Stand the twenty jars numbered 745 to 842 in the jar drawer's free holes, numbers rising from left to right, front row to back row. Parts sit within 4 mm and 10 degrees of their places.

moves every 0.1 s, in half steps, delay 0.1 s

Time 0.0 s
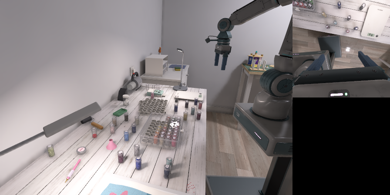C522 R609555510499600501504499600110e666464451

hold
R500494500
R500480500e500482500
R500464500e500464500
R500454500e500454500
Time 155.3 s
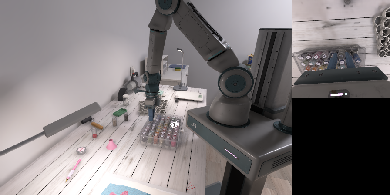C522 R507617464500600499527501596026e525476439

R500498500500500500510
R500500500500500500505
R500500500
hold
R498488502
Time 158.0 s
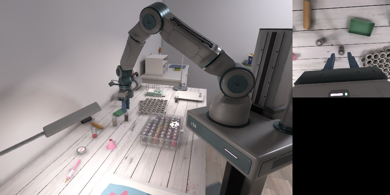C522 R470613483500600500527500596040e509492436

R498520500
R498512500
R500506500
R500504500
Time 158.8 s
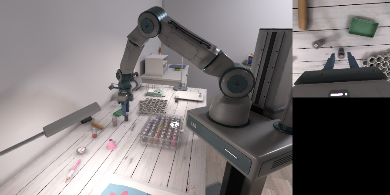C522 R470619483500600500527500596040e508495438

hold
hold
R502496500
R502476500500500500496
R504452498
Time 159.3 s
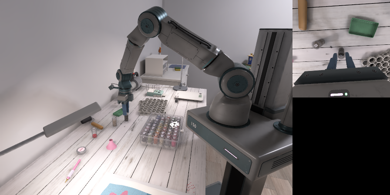C522 R470618483500600500527500596026e508495438

R516424494
R534412488
R564430481e550432468
R592462473e552438474
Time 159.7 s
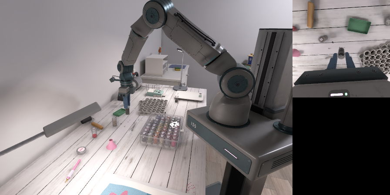C522 R473604482499600500527500596026e514484434

R606486467e554444486
R608496467
R602502467
R590506471
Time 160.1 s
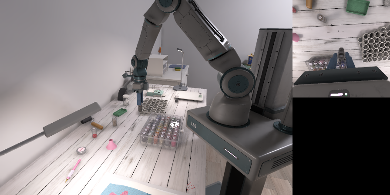C522 R494599476499600500527500596026e526472430

R566510479
R540514488
R518514496
R506510498
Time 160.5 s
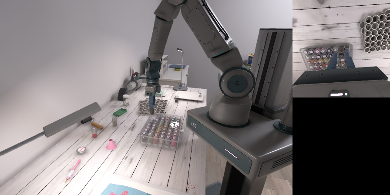C522 R509601471499600500527500596026e532468431

hold
hold
hold
hold
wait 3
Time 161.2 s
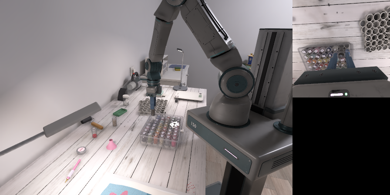C522 R509603471500600500527500596026e532468432

R500518500
R500534500
R500548500
R500550500
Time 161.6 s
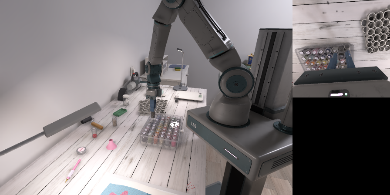C522 R509607471500600500527500596026e530470434

R500544500
R500530500
R500518500
R500512500
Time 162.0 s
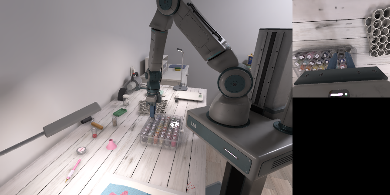C522 R509616471500600500527500596026e526476440

hold
hold
hold
R500500498498500500510
R500500500498500500505
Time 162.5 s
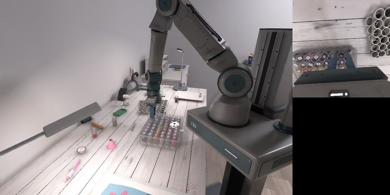C522 R509617471500600500527500596026e525477442

hold
hold
R500496500
R496480500
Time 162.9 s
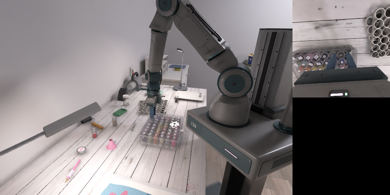C522 R509617471500600499527501596031e525477442

R484464498
R452462498
R420472495502500500509
R402486495
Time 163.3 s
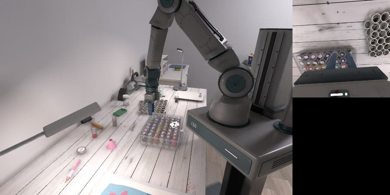C522 R505611471499600499527501596031e526474437

R396496495
R396500495e450538468
R394502495
R394500493
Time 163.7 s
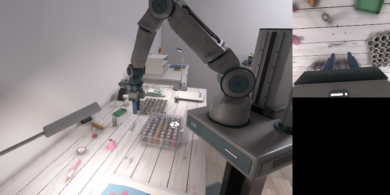C522 R487609470500600500527500596040e517480429

R398502495
R410506495
R424512497
R450514498
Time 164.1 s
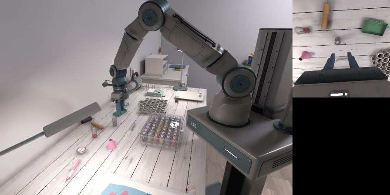C522 R463610468500600500527500596040e508489425

R472516500
R490512500
R498508500
R500504500
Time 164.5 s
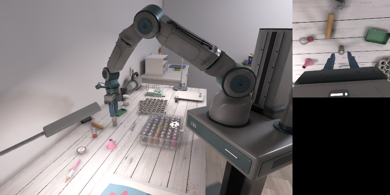C522 R455613468500600500527500596040e504495425

hold
hold
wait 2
R498510500
R498520502
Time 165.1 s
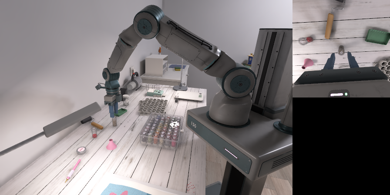C522 R455613468500600500527501596040e504495425

R498524502
R498518502
R498512500
R500508500
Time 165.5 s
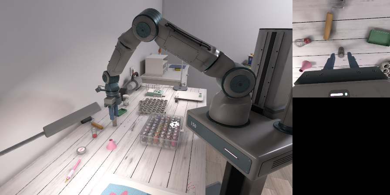C522 R455617468499600500527501596040e503498426

hold
hold
R500500500500500500483
hold
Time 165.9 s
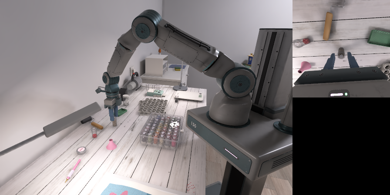C522 R455618468499600500527501596040e502499426

hold
hold
R500496500
R500480500500500500496
R504460500
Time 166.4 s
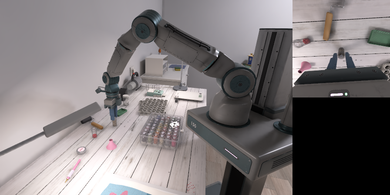C522 R455618468500600499527501596026e502499426

R514434502
R526420504
R554426508
R578448515e548440494
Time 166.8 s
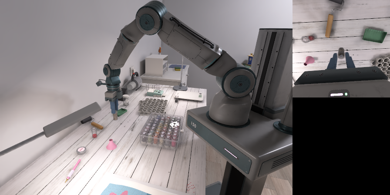C522 R458606469499600500527501596026e507490425

R594474519
R600490517
R602498519
R604500519
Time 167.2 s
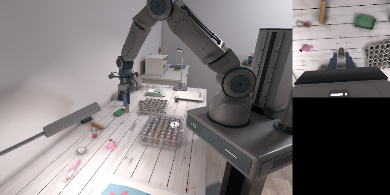C522 R476599472499600500527501596026e518478426

R604502519
R600502519
R588504517
R572508513
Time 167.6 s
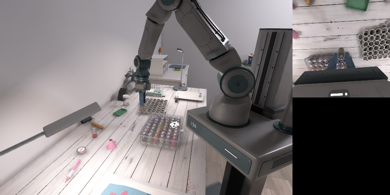C522 R495599476499600500527500596026e527471431

R550514506
R528514504
R512512502
R504508500
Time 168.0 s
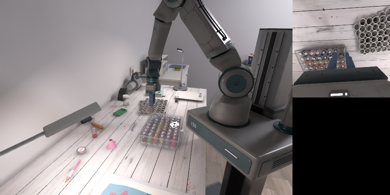C522 R509602479499600500527500596026e531470435

hold
hold
hold
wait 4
R508502498
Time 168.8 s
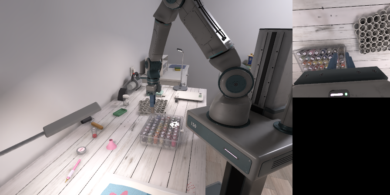C522 R509603479500600500527500596026e531470436

R516504496
R514508498
R504516498
R500528500
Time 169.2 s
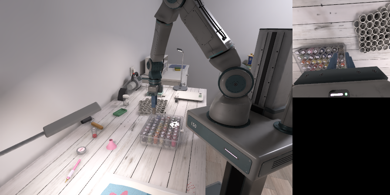C522 R511604478500600500527500596026e531470437

R500538500
R500538500
R500534500
R500528500
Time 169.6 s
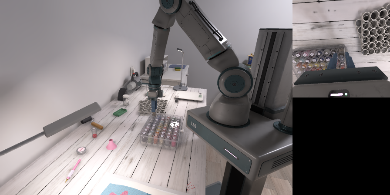C522 R511611478500600500527500596026e528474441

R502522500
R500516500
R500512500
hold
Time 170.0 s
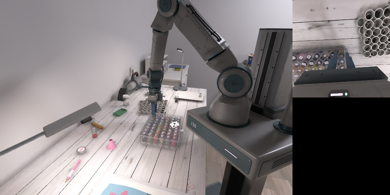C522 R511616478500600500527500596026e527477445

hold
hold
R500500500500500500510
R500500500500500500505
hold
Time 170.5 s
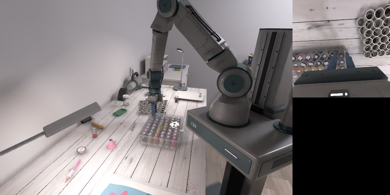C522 R511616478500600500527500596026e526478445

hold
R500490498
R500476500
R502456500
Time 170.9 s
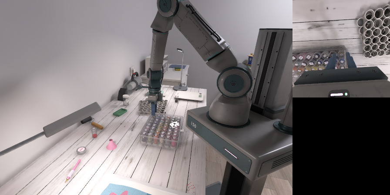C522 R511615478500600500527500596031e527477445

R504436500e522464454
R506426498500500500509
R508426496
R510438498
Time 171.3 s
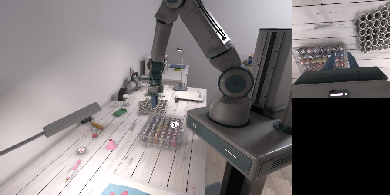C522 R512604478499600500527500596040e531470436

R510454498
R508472498
hold
R500498500
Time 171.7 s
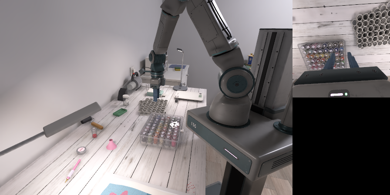C522 R514593477499600500527500596040e538464431

hold
hold
hold
hold
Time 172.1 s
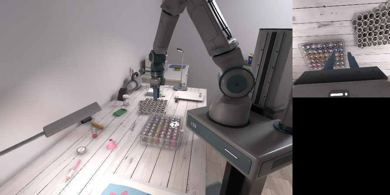C522 R514593477500600500527500596040e538464431

hold
hold
hold
hold
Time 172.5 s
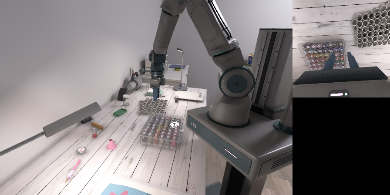C522 R514593477500600500527500596040e538464431

hold
hold
hold
hold
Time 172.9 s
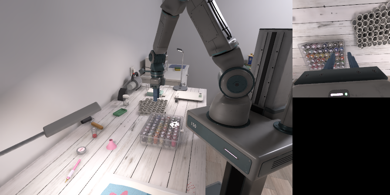C522 R514593478500600500527500596040e538464431

done
